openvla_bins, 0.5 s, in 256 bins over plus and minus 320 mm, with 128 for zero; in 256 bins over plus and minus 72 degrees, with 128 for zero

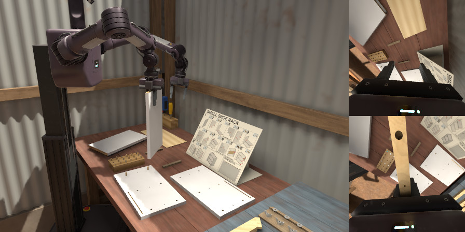R -110 -64 1274, 0 95 30, 96 9 -27, 16. L 20 -116 1597, -11 99 3, 98 11 16, 70. Base. Camera 711, 1 -95 -31

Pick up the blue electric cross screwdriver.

128 128 128 128 128 128 0 119 121 166 128 192 130 163 128 128 128
